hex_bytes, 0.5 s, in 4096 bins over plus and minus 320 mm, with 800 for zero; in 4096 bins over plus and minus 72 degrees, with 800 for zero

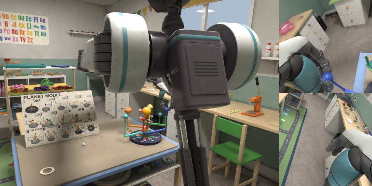R 279 184 1580, 0 100 0, -29 -1 96, 119, tips 21 -14 152, 30 130 154, 6 130 155. L 191 345 1267, 0 100 -1, -97 0 23, 18, tips 22 -37 153, 34 -76 155, 9 -75 154. Camera 536, 1 20 98, 100 -3 0

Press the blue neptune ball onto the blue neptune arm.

7FF8008008008008000008008008008008008008008008007FF802801800800800F947FF7D07EE7FA8177F67FC81E7F2
